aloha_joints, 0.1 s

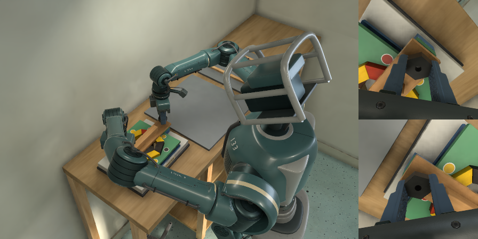R joints 90 44 -88 102 -89 92 -156, 463 -185 123, -1 0 -100, -55 83 1, 31. L joints 111 13 -122 78 -63 70 160, 517 59 114, -1 0 -100, 97 26 -1, 31. Torso joints 405. Base. Camera 6 758 1139, 27 -66 -70, -93 -38 0
[1.929, 0.221, -2.125, 1.364, -1.098, 1.221, 2.785, 0.28, 1.572, 0.762, -1.537, 1.772, -1.555, 1.606, -2.719, 0.28, 0.405, 0.000, 0.000, 0.000]

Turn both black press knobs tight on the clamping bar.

[1.929, 0.221, -2.125, 1.364, -1.098, 1.221, 2.785, 0.00, 1.568, 0.763, -1.538, 1.773, -1.558, 1.602, -2.719, 0.01, 0.405, 0.000, 0.000, 0.000]
